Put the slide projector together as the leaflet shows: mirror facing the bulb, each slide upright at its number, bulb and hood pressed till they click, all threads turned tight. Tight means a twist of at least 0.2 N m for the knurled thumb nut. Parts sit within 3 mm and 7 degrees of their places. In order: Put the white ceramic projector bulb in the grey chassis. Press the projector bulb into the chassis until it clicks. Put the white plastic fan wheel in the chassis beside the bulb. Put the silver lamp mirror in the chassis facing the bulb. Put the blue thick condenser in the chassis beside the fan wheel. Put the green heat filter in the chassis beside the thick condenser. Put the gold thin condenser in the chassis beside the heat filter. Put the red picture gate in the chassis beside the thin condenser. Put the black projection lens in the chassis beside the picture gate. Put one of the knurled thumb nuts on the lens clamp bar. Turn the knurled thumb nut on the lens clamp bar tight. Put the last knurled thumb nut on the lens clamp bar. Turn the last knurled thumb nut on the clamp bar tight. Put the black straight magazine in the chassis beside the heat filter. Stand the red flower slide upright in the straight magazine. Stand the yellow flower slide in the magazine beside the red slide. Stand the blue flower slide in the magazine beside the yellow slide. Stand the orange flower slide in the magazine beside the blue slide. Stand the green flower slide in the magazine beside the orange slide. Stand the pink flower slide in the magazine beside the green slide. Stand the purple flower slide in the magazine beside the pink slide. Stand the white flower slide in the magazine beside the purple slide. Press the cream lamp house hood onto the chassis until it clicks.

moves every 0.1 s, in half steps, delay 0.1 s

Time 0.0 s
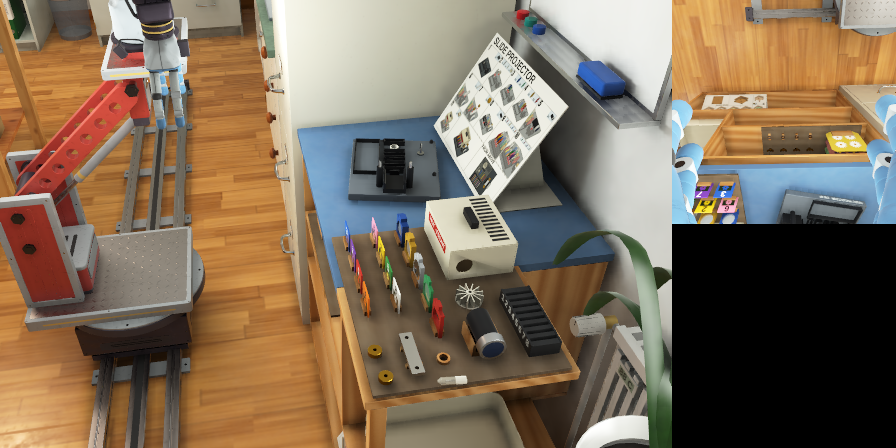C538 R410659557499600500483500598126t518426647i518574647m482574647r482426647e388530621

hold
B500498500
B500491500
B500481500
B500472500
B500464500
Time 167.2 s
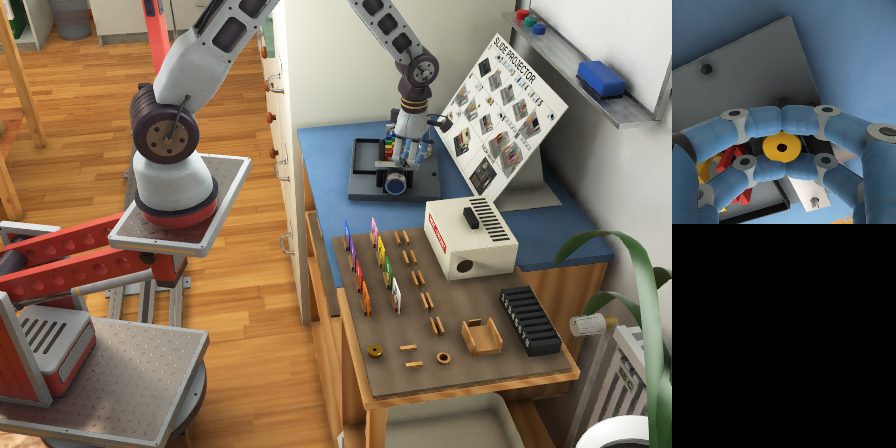C538 R539710578500600500440500420000t518493630i518504630m482506631r482495631e478579558

R500498500500566500500
R502498500500524500500
R502500500t500503498i500495497m500493496r500506497
Rt500504498m500492496r500507496
Ri500494496m500492495
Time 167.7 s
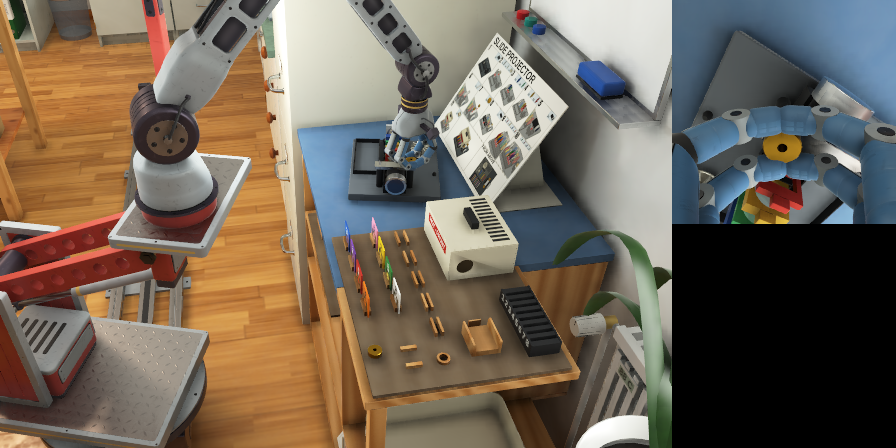C538 R539710578500600500413500450000t518494630i518503630m482507631r482495630e478579558

R500498500500494500500t500498499i500501498m500498497r500500498
R500498500500488500500t500488500i500513500m500510499r500488500
R502500500500486500500t500481501i500521501m500518500r500480500
R502500500500480500500t500482502i500522502m500517501r500480501
R500500500500448500500t500490501i500513501
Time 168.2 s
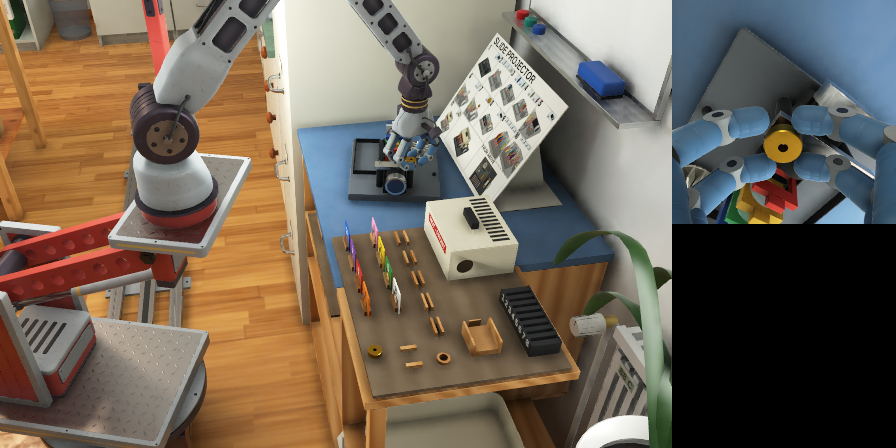C538 R540710578500600500419500441027t518477631i518520631m482521631r482479631e478579558

R498498500500416500500t500497500r500495500
R500498500500400500500
R500500500500398500500
R500500500500398498500
R500498500500396498500
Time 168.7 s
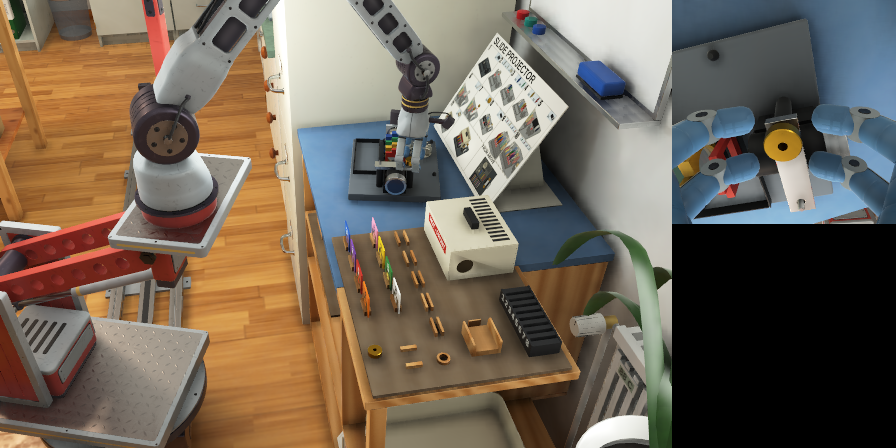C538 R540710578500600500484500401036t518474631i518526631m482525631r482474631e478578558

R500498500500396500500
R500500500500398500500
R500500500500398500500
R500498500500398500500
R500500500500396500500
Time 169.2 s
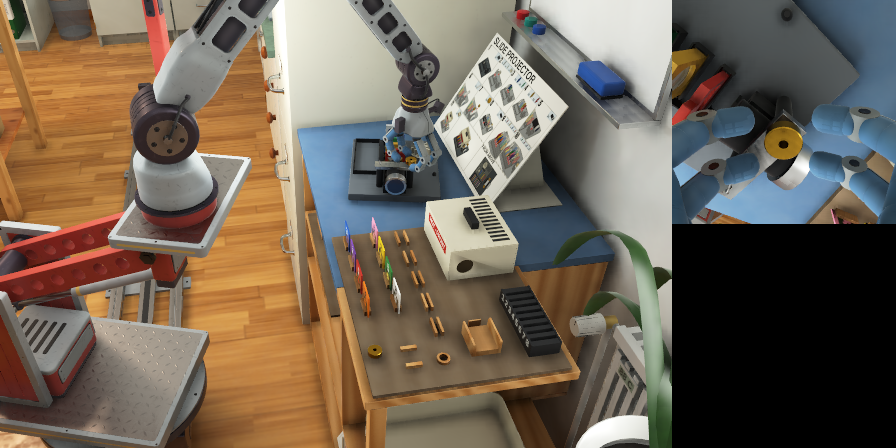C538 R540709578500600500572500430036t518474631i518526631m482525631r482474631e478578558

R500498498500396500500
R500498500500398498500
R500498498500404498500
R501500492500440500500
R503500481500478500500
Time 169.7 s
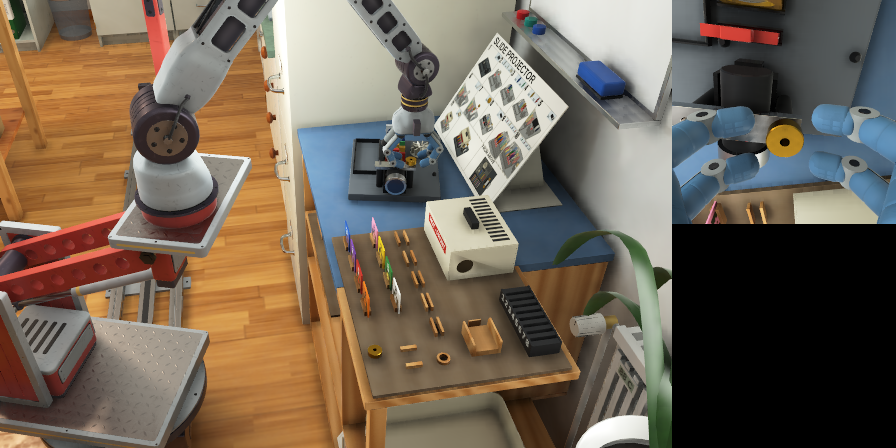C538 R540709577500600500599500516036t518474631i518526631m482525631r482474631e477578558

R505500479
R503500481
R502502488
hold
R500500500
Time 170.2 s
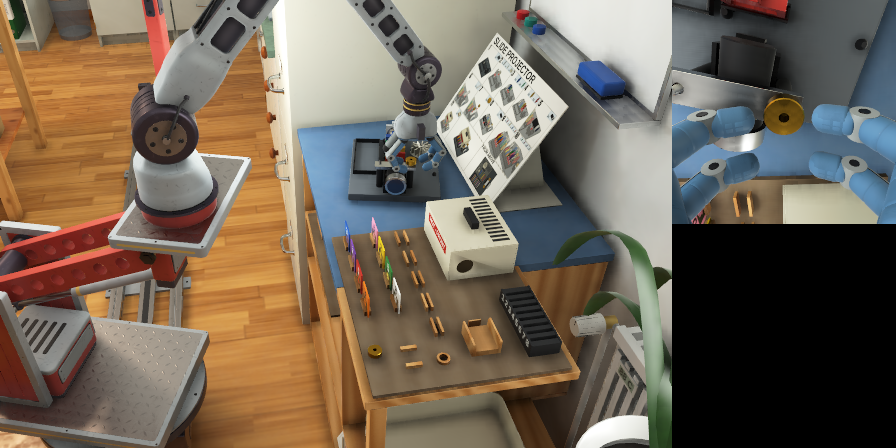C538 R540709573500600500599500517036t518474631i518526631m482525631r482474631e478578556

hold
Rt500503500i500498500m500498500r500502500
Rt500506500i500494500m500495500r500505500
R500500502m500495500
Ri500494500m500495500r500505500
Rt500502500i500494500m500495500r500505500
